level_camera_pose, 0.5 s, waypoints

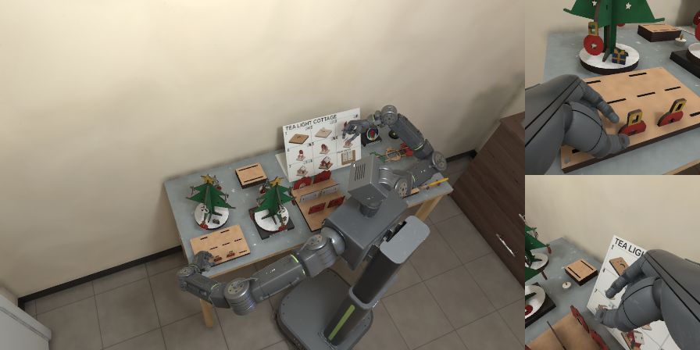R 446 1295 1170, -43 77 -48, -74 0 67, 8, tips 12 25 105, 13 54 106, 5 37 62, -8 34 55, -18 33 50. L -130 1595 712, 62 74 25, 37 0 -93, 8, tips 12 -25 105, 13 -54 105, 6 -37 62, -8 -33 55, -18 -33 50. Base. Camera 2436, 4 80 59, 100 -5 0
R611824543457577452426500567008t500500500i500500500m500500500r500500500l500500500 L467899428562574525537500407008t500500500i500500500m500500500r500500500l500500500 B500500500

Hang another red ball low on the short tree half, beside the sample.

R611824542457577453426500567008i500501500m500500499 L469900429562574525537500407003t500495500i500503501m499500500
